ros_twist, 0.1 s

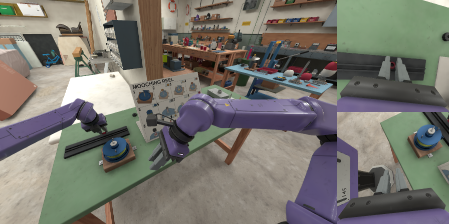R 333 -28 162, -1 58 -81, 100 1 0, 18. L 659 221 47, 39 -1 -92, 21 -97 10, 18. Base. Camera 136 -21 495, 79 -20 -58, -25 -97 0

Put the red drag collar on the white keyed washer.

right_twist: {linear: {x: 0.000, y: 0.000, z: 0.000}, angular: {x: 0.00, y: 0.00, z: 0.00}}
right_gripper: {position: 0.018}
left_twist: {linear: {x: -0.097, y: -0.047, z: 0.110}, angular: {x: 0.12, y: -0.27, z: -0.09}}
left_gripper: {position: 0.010}
cmd_vel: {linear: {x: 0.000, y: 0.000}, angular: {z: 0.00}}
